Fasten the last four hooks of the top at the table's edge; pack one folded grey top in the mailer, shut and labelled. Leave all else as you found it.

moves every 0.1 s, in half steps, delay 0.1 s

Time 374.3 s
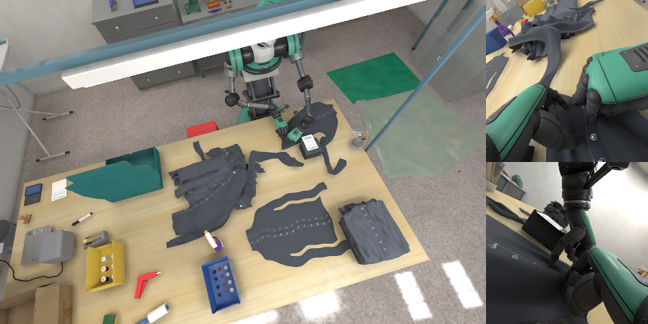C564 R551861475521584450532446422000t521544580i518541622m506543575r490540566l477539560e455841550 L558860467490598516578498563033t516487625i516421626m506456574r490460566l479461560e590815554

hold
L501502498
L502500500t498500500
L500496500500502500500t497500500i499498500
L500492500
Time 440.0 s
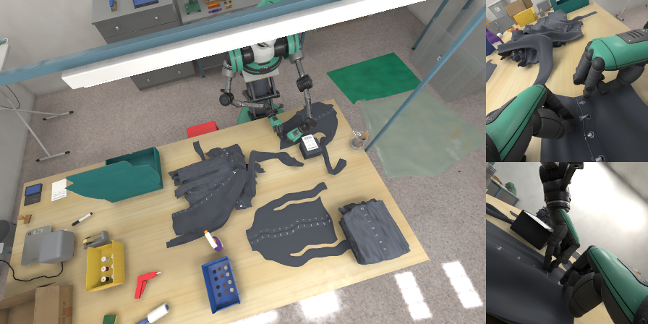C564 R542858476523579443530438427000t521544580i517548625m507543574r490540567l478539560e444839551 L556860469484596524584501554000t517461625i517450625m506456572r490460565l479461558e588812551

R502520500
R502514500
R500510498
Ri500499500
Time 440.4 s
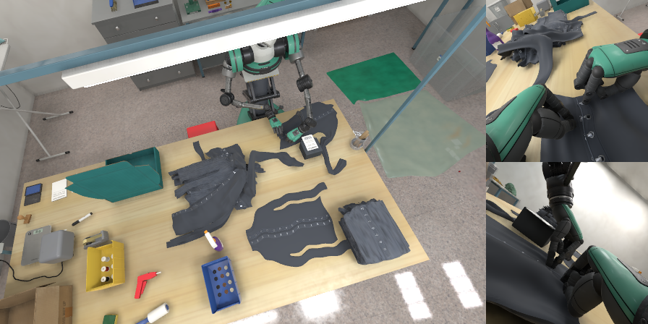C564 R543861476524578442530438428000t521544580i517549625m507543574r490540567l478539560e444840552 L556860469484596524584501554000t517461625i517450625m506456572r490460565l479461558e588812551

hold
R500506498
hold
Ri500499500 L499514504505500503500
Ri500498499 L499516506507500504500
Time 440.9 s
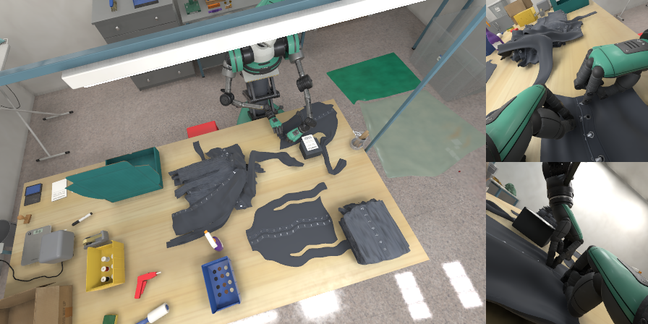C564 R543861476524578442530437428000t521544580i517549625m507543574r490540567l478539560e444840552 L556860469484596524584501554000t517461625i517450625m506456572r490460565l479461558e588812551

L498516511510500506500
L497516513510500506500
hold
Ri501496499
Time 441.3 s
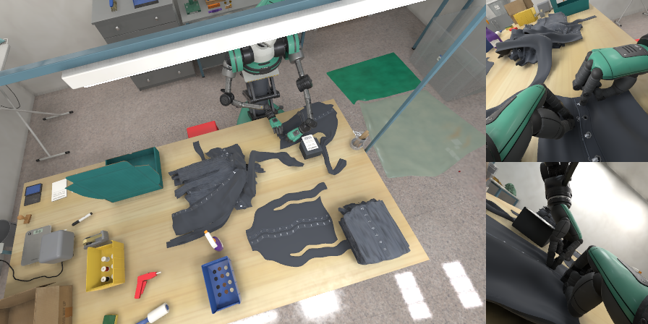C564 R543861476524578442530437428000t521544580i517549625m507543574r490540567l478539560e444840552 L556860471480594528584502554000t515460625i517449625m506456572r490460565l479461558e587811550

Ri501495499
Ri501496499
hold
L498516507504500501500
L497516511507500504500
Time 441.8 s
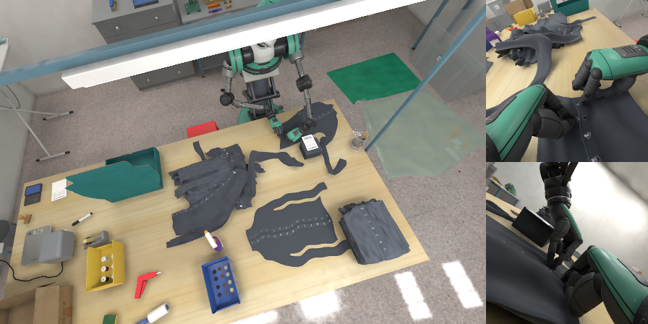C564 R543861476524578442530437428000t521544580i518548625m507543574r490540567l478539560e444840552 L556860471480594528584502554000t515460625i517449625m506456572r490460565l479461558e587811550

Ri500497499 L497516513507500504500
hold
Li501504499
hold
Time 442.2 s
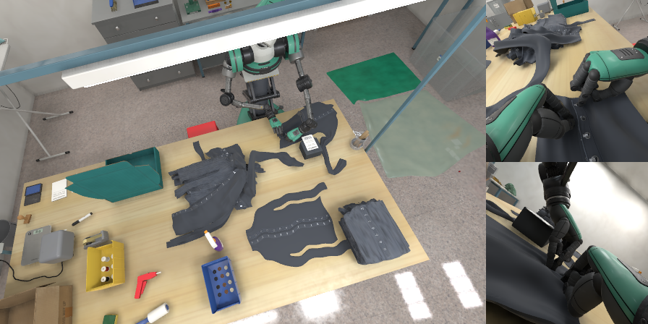C564 R543861476524578442530437428000t521544580i517548625m507543574r490540567l478539560e444840552 L555860472478593531584502554000t515459624i517448626m506456572r490460565l479461558e587811550

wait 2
L498516511507500502500
L497516513509500504500
L497514513
L498514509
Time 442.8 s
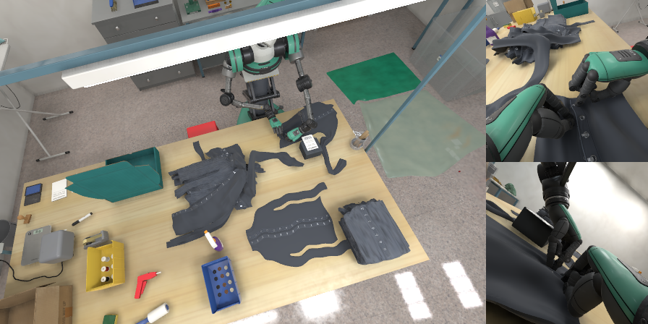C564 R543861476524578442530437428000t521544580i517548625m507543574r490540567l478539560e444840552 L555860473477591534584501554000t515458624i517447626m506456572r490460565l479461558e587811550

Ri500497499 L499514506502502501500
hold
hold
hold
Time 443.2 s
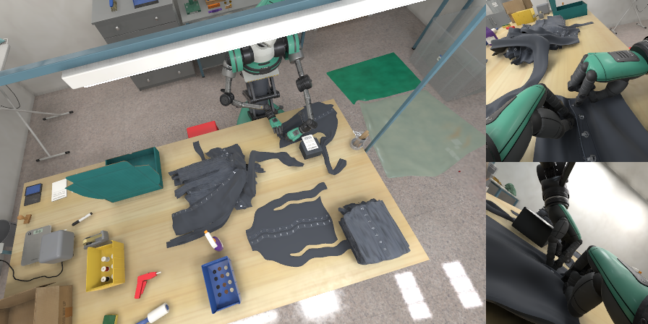C564 R543861476524578442530437428000t521544580i517548625m507543574r490540567l478539560e444840552 L555860474476591534584502554000t515458624i517447626m506456572r490460565l479461558e587811550

hold
L499506504
L499500502
L500496498500500498500
L501494494497500497500
L500500492495500497500
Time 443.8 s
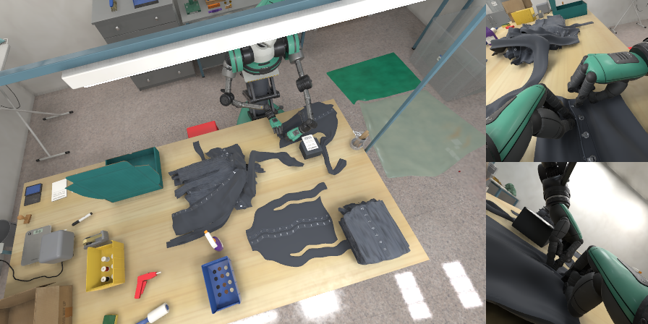C564 R543861475524578442530437428000t521544580i517548624m507543574r490540567l478539560e444840552 L555860474477591534584501554000t515459624i517448626m506456572r490460565l479461558e587811550

L500508492
L499512496
R500504500 L500512498
R500496500
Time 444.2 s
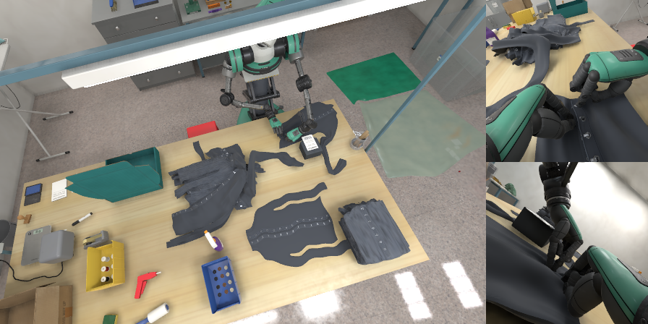C564 R543861476524578442530437428000t521544580i517548625m507543574r490540567l478539560e444840552 L555860472478592532584501554000t516460625i517449626m506456572r490460565l479461558e586810549

R500484500 L500512500
R499478504
R499476513i500499500
R500478518i500502501
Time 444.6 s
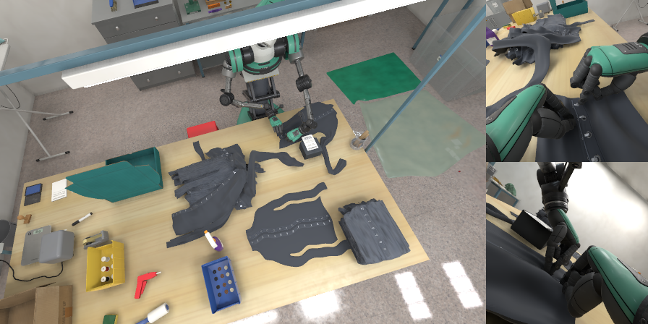C564 R543858476523578442530438428000t521544580i518546624m507543574r490540567l478539560e444840552 L555860472478592532584501554000t517460625i517449626m506456572r490460565l479461558e586809549

R500480518
R501488512
hold
hold
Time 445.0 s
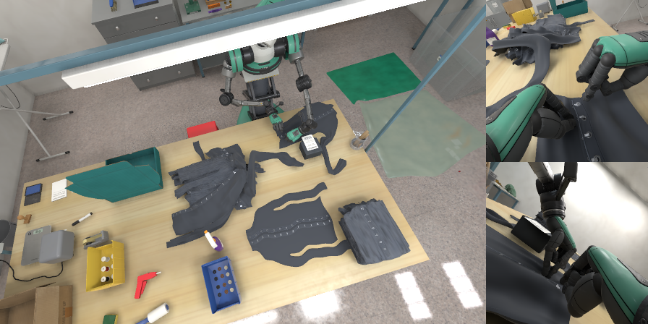C564 R543855480523578442530438428000t521544580i518548625m507543574r490540567l478539560e443840552 L555860472478592532584501554000t517460625i517449626m506456572r490460565l479461558e586809549

hold
L500502502
L500494500
L500486498498500499500t498503500i499497500
L499480496493500496500t498514500i498484501m500500501r500500501l500500501
L498484492488500493500t499521500i498477501m500500502l500500502
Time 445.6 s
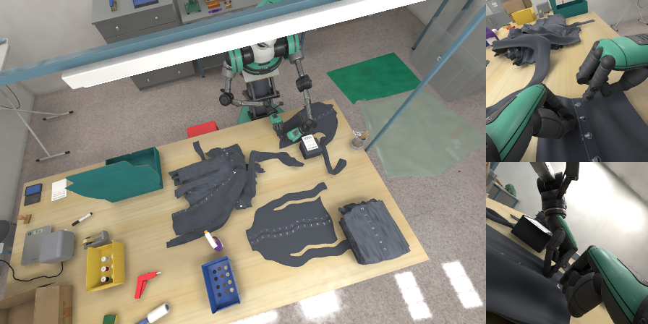C564 R543855479523578442530438428000t521544580i518548625m507543574r490540567l478539560e443840552 L555859472478592532584501554000t516461625i517449626m506456572r490460565l479461558e587810549

L497492488485500491500t500519499i499477499
L498498490490498494500i499487498r500500501
Li500495499
hold
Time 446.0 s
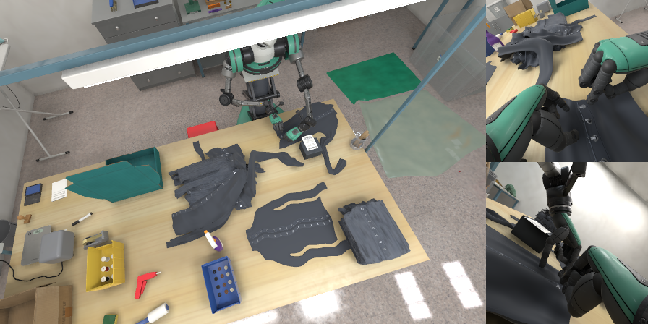C564 R543855479523578442530438428000t521544580i518548625m507543574r490540567l478539560e443840552 L555857470483595525584501554026t515481624i515425626m506456574r490460566l479461560e588812551

hold
hold
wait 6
L500508500
L500514500
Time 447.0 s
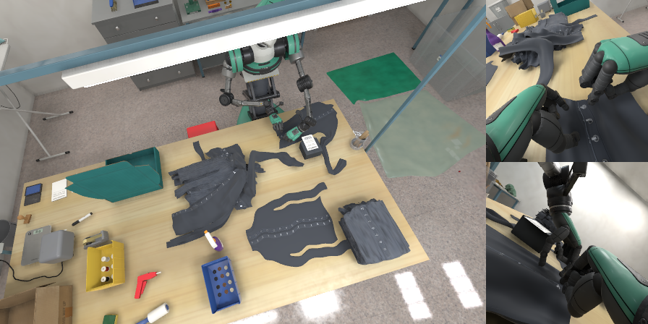C564 R543855479523578442530438428000t521544580i518548625m507543574r490540567l478539560e443840552 L555857470483595524584501554028t515483624i515424625m506456574r490460566l479461560e588812551

L500518500
L500514500
hold
hold
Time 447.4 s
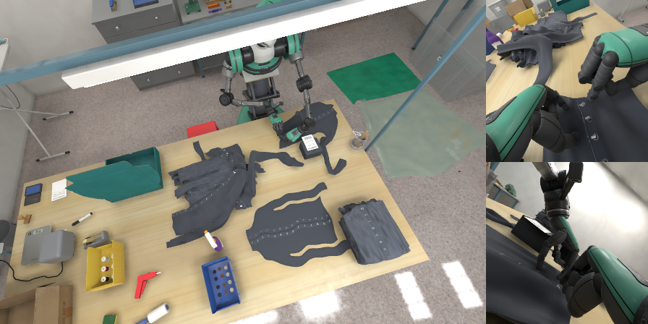C564 R543855479523578442530438428000t521544580i518548625m507543574r490540567l478539560e443840552 L555860469483595524584501554028t515483624i515424625m506456574r490460566l479461560e587812551

Lt500499501
hold
L500504502
R507500496502500501500
R520502489504500501500
R531502482505500503500e532494478
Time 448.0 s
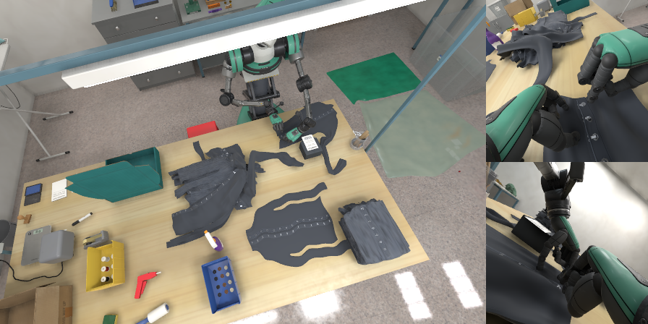C564 R543855479523579443530438427000t521544580i518548625m507543574r490540567l478539560e444840552 L555860469483596524584501554027t515483625i515424625m506456574r490460566l479461560e587812551

R534504479507500502500 L500506500
R531504476507500502500
R524508472 L500508502t499500500
R517512469502500501500 L500508502
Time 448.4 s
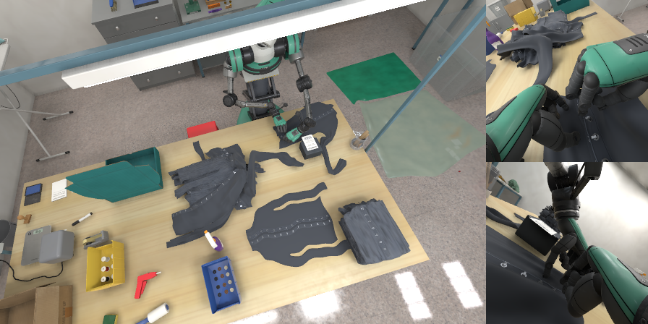C564 R550856475522582447531442424000t521544580i518548625m507543574r490540567l478539560e451839548 L555860469483596524584501554027t516483625i515424625m506456574r490460566l479461560e587812551

R512522474502500501500 L500508502500500500500
R506522482502500501500
R502520491 L500510502t499500499
R500518498 Li499500500
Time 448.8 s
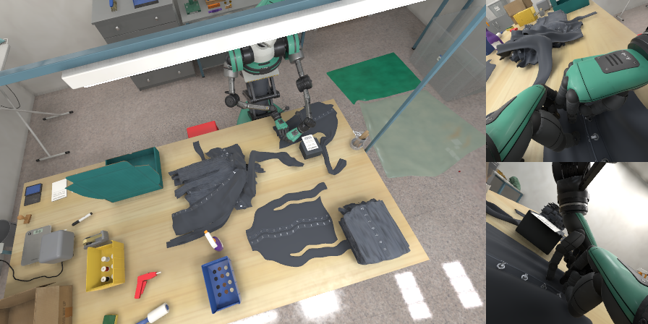C564 R552860470521583448531444424000t521544580i518548625m507543574r490540567l478539560e455839546 L555860469484596524584501554027t516483625i515424625m506456574r490460566l479461560e587812551

R500518500
R500514500 Lt498500500
R500512500
hold
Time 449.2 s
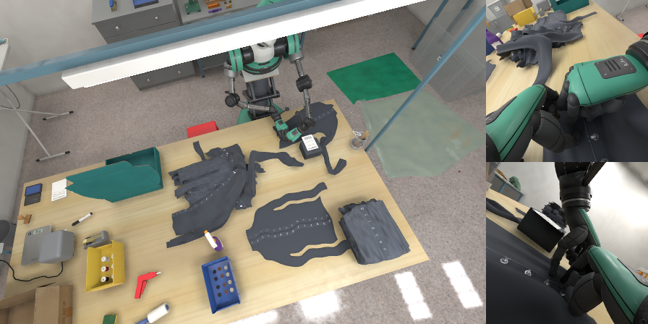C564 R552862470521582448531443424000t521544580i517549625m507543574r490540567l478539560e455839547 L555860469484596524584501554028t515483624i515424625m506456574r490460566l479461560e587812551

Ri500498499
hold
Ri500497499 Lt499499501
R500508502i500496499 Li501500500
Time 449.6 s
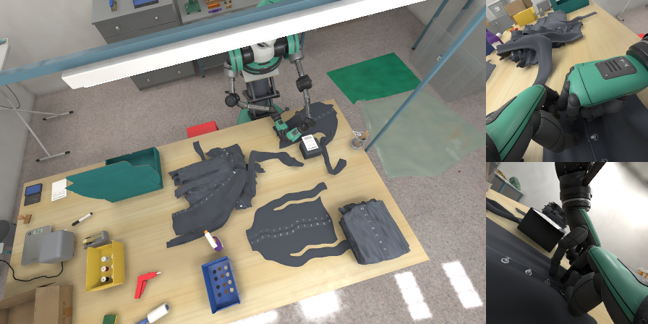C564 R552862471521582447531443424000t521544580i517550625m507543574r490540567l478539560e455839547 L555860470484596524584501554028t515483624i515424625m506456574r490460566l479461560e587812551

R499508506i500495499
R498510509
R498510511i501494498
hold
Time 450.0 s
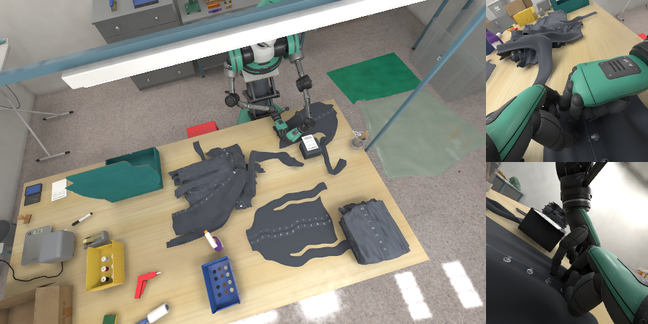C564 R552862472521582447531443424000t521544580i516552626m507543574r490540567l478539560e455840548 L555860469484596524584501554027t515483625i515424625m506456574r490460566l479461560e587812551

R499508504i501491497 Lt498500500
Li499499500
Ri502489496
hold
Ri502489496
hold
R500508502504502501500i502490496
R500508502509504504500i502489496
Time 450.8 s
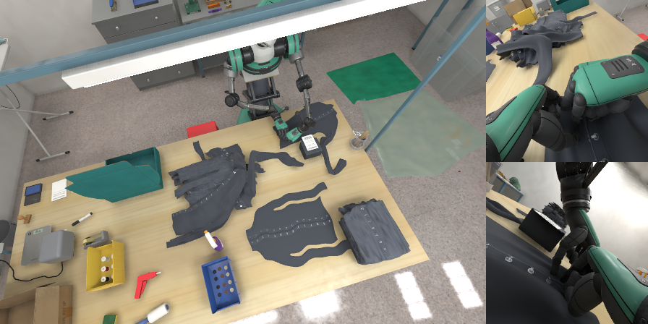C564 R552862472521582447531443424000t521544580i517550625m507543574r490540567l478539560e454840548 L555860469484596524584501554027t515483625i515424625m506456574r490460566l479461560e587812551

R500508502514506505500
R500508502516506506500e514494488
R500508502516508506500e516494488
R500510502516508506500
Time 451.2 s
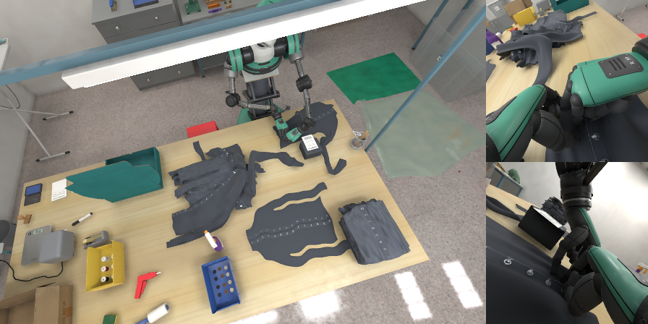C564 R552862472519585451530448420000t521544580i518548625m507543574r490540567l478539560e456839547 L555860469484596524584501554027t515483625i515424625m506456574r490460566l479461560e587812551

R501510504516508506500
R499510506516508506500
R500510508516508506500 Li500499500
R498510509515510504500i501492497
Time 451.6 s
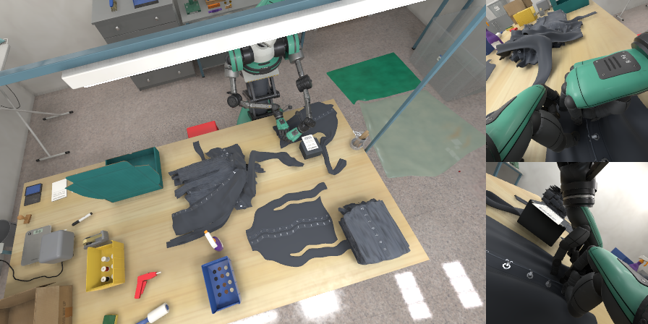C564 R552862473513591459527457413000t521544580i518547624m507543574r490540567l478539560e460838545 L555860469484596524584501554027t515483625i515424625m506456574r490460566l479461560e587812551

R500510508514508505500 Lt498501499
hold
Lt497501500
Ri501493497
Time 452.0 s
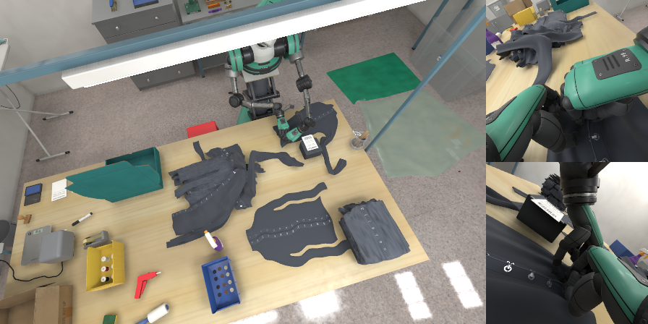C564 R552862474509593465523464409000t521544580i517547624m507543574r490540567l478539560e463838545 L555860470484596524584501554027t515483624i515424625m506456574r490460566l479461560e587812551

hold
hold
R498512507504500501500i501492497
R497512511
